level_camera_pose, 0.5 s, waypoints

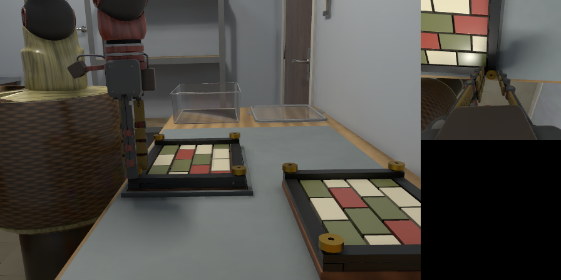R -141 199 651, 0 100 0, 6 0 -100, 33. Camera 268, -1 24 97, 100 3 0
R465550413500600500506500400033

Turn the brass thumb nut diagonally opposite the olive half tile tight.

R465550413500600499594500465033
